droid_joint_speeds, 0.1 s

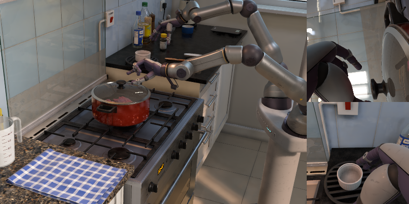R joints 6 21 84 -43 29 74, 645 -423 272, 39 33 -86, 65 -76 0, 106, tips 17 -13 136, 28 115 137, 5 116 138, -18 116 134. L joints -16 52 71 -22 -19 -62, 823 58 231, 92 13 -37, -25 93 -29, 38, tips 17 -10 137, 26 -93 138, 6 -36 98, -11 -31 88. Camera 902 1826 896, -9 -91 -41, -100 8 4

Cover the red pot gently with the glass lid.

[0.00, 0.00, 0.00, 0.00, 0.00, 0.00, 0.00, 0.000, 0.000, 0.000, 0.000, 0.000, 0.000, 0.000, 0.000, 0.000, 0.000, 0.000, 0.000, -0.15, -0.56, 0.72, 0.54, -0.12, -0.48, 0.64, 0.000, 0.000, 0.000, -0.001, 0.009, 0.000, 0.000, 0.000, 0.000, 0.000, 0.000, 0.000]
